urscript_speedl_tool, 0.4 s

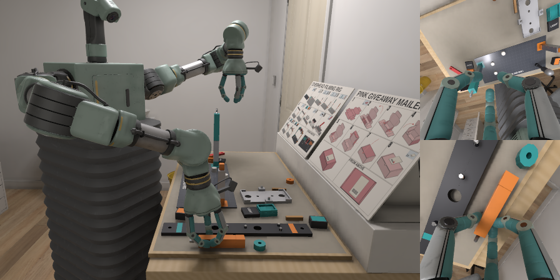R 5 423 640, 18 98 0, 0 0 -100, 15, tips 0 -24 146, 8 9 142, -5 9 143. L 94 133 1146, 0 100 0, 23 0 -97, 32, tips 0 24 147, 21 -12 146, -21 -12 147. Base. Camera 455, 0 25 97, 100 -1 0

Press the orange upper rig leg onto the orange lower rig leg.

speedl(in_tool([0.004, 0.000, -0.015, 0.00, 0.00, 0.00]), a=5) # right
rq_move(221) # right
set_thumb([0.000, 0.038, -0.038]) # right
set_index([-0.030, -0.025, -0.033]) # right
set_middle([0.030, -0.025, -0.038]) # right
speedl(in_tool([0.000, 0.000, 0.000, 0.00, 0.00, 0.00]), a=5) # left
rq_move(197) # left
set_thumb([0.000, 0.000, 0.000]) # left
set_index([0.000, 0.000, 0.000]) # left
set_middle([0.000, 0.000, 0.000]) # left
set_base([0.000, 0.000, 0.000])
